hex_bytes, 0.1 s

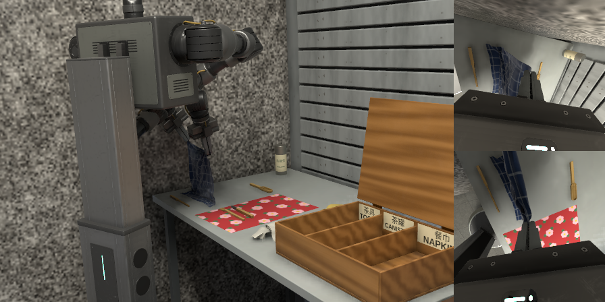R -96 419 2007, 14 96 23, 87 -23 44, 3. L -193 394 2181, 45 84 30, 75 -54 37, 2. Base. Camera 639, -1 21 98, 100 6 0

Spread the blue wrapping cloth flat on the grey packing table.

7F583085A80C7FF805FC77FC80B85883B7F5801FFF800800800
